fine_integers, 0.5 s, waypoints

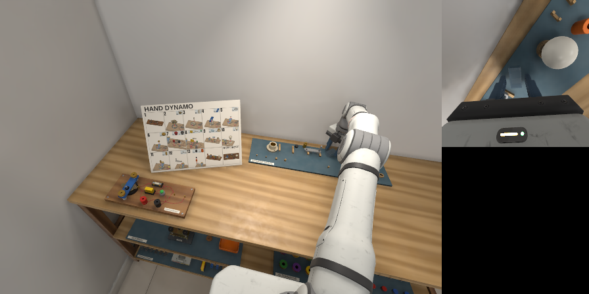R 782 -202 36, 0 0 -100, -75 -67 0, 40. Base. Camera 3 169 730, 69 16 -71, 23 -97 0
78186,-20204,3648,-28657,12846,74,4027,0,0,0

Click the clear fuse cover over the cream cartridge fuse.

78186,-20204,2848,-28658,12836,60,4027,71,1,1
